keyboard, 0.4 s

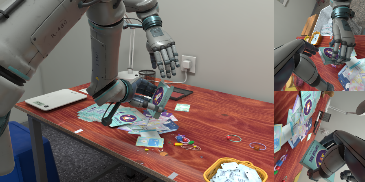R 56 321 829, 88 43 20, -22 0 97, 70, tips 15 3 123, 21 88 122, 4 88 123, -12 88 120, -28 81 106. L 71 225 884, 16 98 7, -23 -3 97, 93, tips 15 10 122, 21 -104 119, 4 -105 123, -12 -105 119, -28 -102 98. Camera 1139, 0 32 95, 100 1 0

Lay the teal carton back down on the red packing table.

R> a9 f6 s3 k1 e1 j5 x15 L> a5 r21 w20
